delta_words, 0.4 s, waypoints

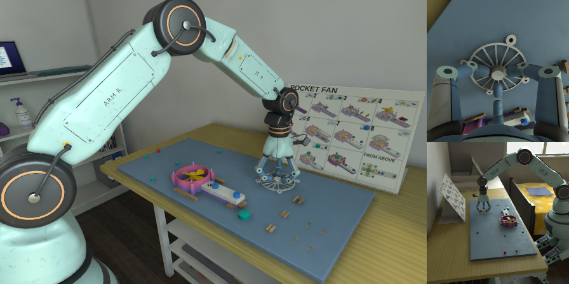R 172 417 708, 0 100 0, -32 0 -95, 33, tips 0 -25 133, 21 12 132, -21 12 132. Base. Camera 441, -2 37 93, 100 6 0

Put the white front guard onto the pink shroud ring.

R right 0 close 11t500507500i496498500m504498500 B500500500
